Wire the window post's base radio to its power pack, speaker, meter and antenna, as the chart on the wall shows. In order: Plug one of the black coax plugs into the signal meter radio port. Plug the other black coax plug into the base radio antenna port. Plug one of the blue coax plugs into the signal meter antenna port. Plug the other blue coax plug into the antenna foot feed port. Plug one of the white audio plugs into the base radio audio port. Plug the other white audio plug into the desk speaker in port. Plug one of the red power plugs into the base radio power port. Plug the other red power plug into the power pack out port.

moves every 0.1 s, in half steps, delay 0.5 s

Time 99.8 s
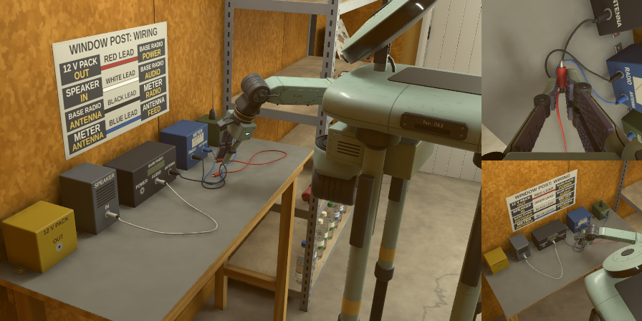C523 R491637593460589522451459577011e597596616

R439504434467536526500e420512517
R437508433465534514500e407496505
R433512434464534501500e379510503
R428524445469536487500e360512493
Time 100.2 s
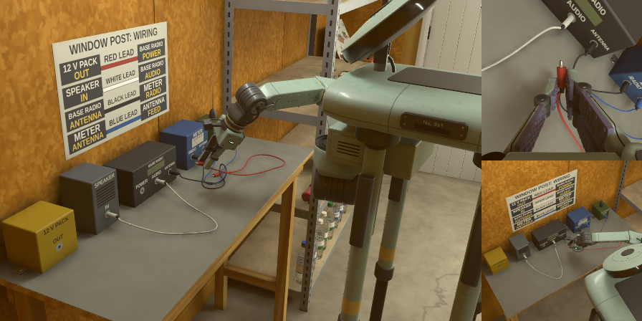C523 R479636579448583519484469594011e584594619

R428536460477536479500e357520481
R434550485487536479500e381520476
R444558511494534485500
R457544521500524494500
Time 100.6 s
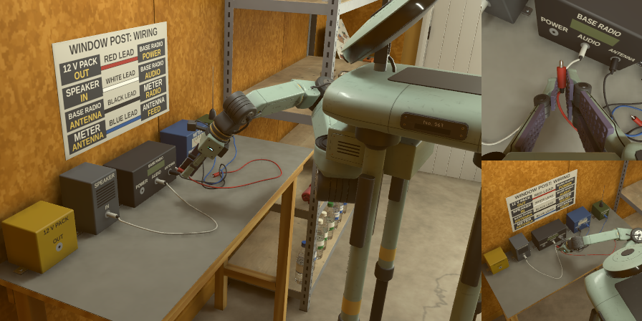C523 R465638564444582513512493599011e562596621

R471524518
R485510510501502502500
hold
hold
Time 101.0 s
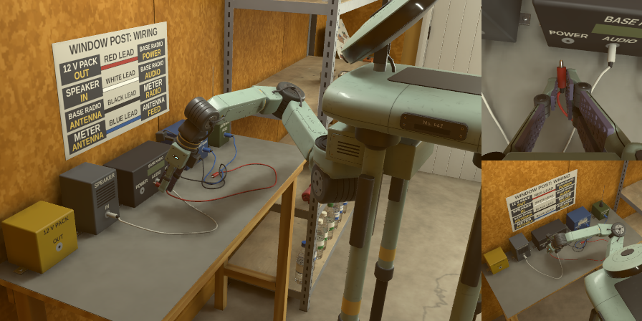C523 R451648560460591515537501593011e537600617

hold
R500500500499500498500
R498500501496502489500
R496498501493502481500
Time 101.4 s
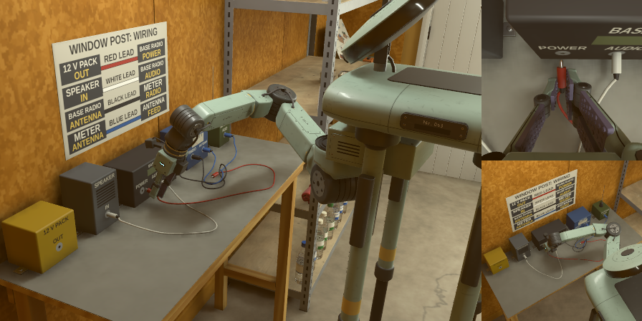C523 R447652563461591517542500591011e534600616

R494498502489500478500
R494498502489500478500
R494498502489502478500
R494498502491502478500
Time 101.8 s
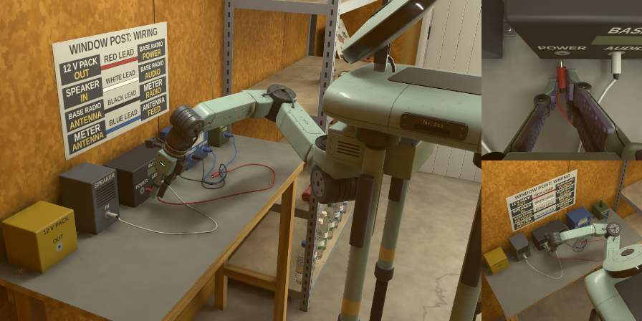C523 R447652563464592516542500591011e534600616

R494500502491500478500
R493500505489500478500
R493500505
R493500503499502496500
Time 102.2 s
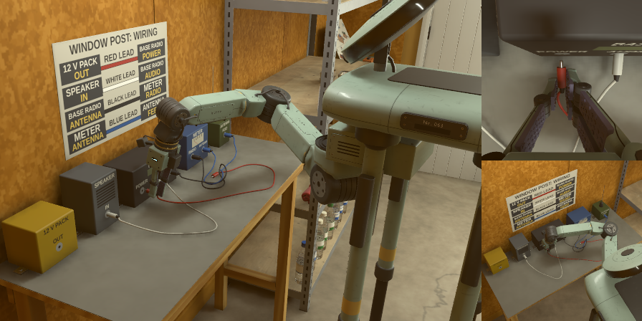C523 R446651563480597509543500590011e529601614

R491500504
R491500504
R489500504
R489500504
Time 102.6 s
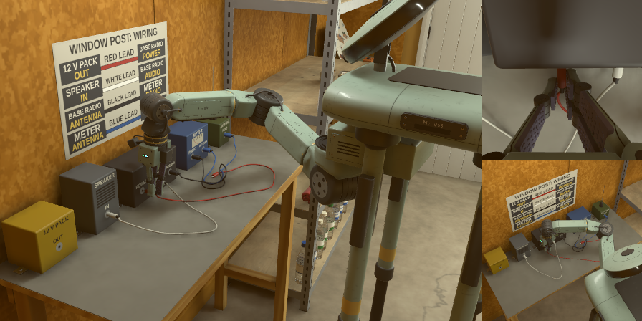C523 R444651564494600503543500590011e523603611

R487500505
R485500506
R483500507
R482500509
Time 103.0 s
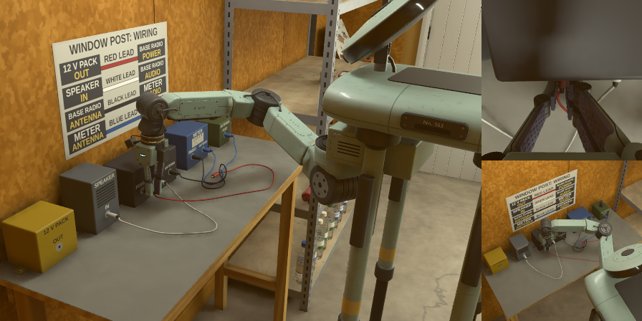C523 R443651564495600503544500590011e522603610

R485500506
hold
hold
R494500502
